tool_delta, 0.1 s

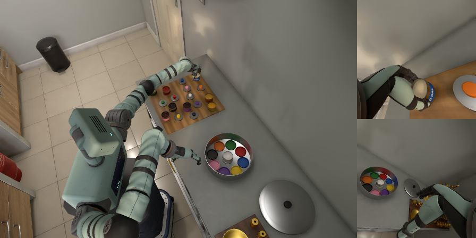R -53 865 391, 0 100 0, 100 0 -8, 81, tips 13 -10 103, 18 89 104, 3 90 105. L 12 1191 1166, 0 100 0, -59 0 -80, 47, tips 13 -10 105, 17 -69 105, 3 -70 105. Base. Camera 1232, -8 82 56, 100 9 0

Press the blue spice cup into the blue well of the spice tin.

R500500500 L500500500500500500484t501486498i500508500m500505499 B500500500
